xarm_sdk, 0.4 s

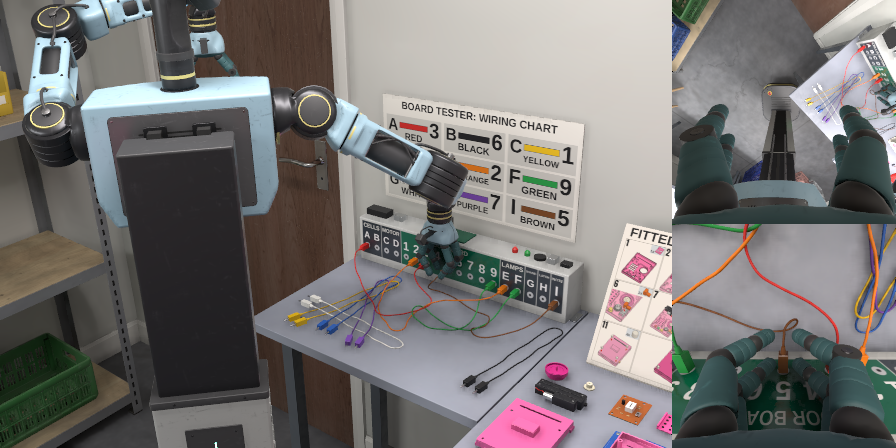R 320 -538 64, 0 0 -100, 72 69 0, 17, tips 19 -17 131, 19 16 131, -19 17 131, -19 -17 131. L 410 -31 530, 0 0 -100, 0 -100 0, 112, tips 19 66 131, 19 -66 131, -19 -66 131, -19 66 131. Base. Camera -1314 -151 936, 91 -8 -40, -11 -99 -5
right.set_servo_cartesian([320.2, -537.5, 64.3, 180.0, 0.1, 133.9])
right.set_gripper_position(127)
right.move_thumb(18.7, -16.9, 130.9)
right.move_index(18.6, 16.0, 131.2)
right.move_middle(-18.6, 17.3, 130.8)
right.move_ring(-18.6, -17.3, 131.0)
left.set_servo_cartesian([410.0, -30.8, 530.4, -179.9, 0.1, 0.0])
left.set_gripper_position(850)
left.move_thumb(18.6, 66.1, 131.0)
left.move_index(18.6, -66.1, 131.0)
left.move_middle(-18.6, -66.1, 131.0)
left.move_ring(-18.6, 66.1, 131.0)
base.move(0.0, 0.0, 0.0)

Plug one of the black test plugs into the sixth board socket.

right.set_servo_cartesian([297.4, -531.9, 87.2, 180.1, 0.3, 121.8])
right.set_gripper_position(130)
right.move_thumb(18.7, -16.6, 131.1)
right.move_index(18.6, 16.5, 131.3)
right.move_middle(-18.6, 16.9, 130.7)
right.move_ring(-18.6, -16.8, 131.0)
left.set_servo_cartesian([410.7, -31.6, 530.1, -179.9, 0.1, 0.0])
base.move(-0.1, 0.0, 0.0)
